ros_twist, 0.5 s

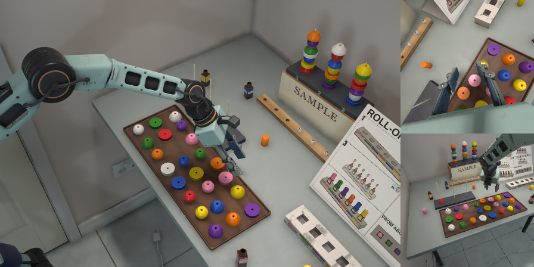R 748 -182 89, 32 -38 -87, -75 -66 1, 52. Camera 197 -749 1091, 39 53 -75, 80 -60 -1

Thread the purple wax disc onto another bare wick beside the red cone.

twist: {linear: {x: -0.058, y: -0.174, z: -0.025}, angular: {x: 0.01, y: 0.01, z: -0.23}}
gripper: {position: 0.052}
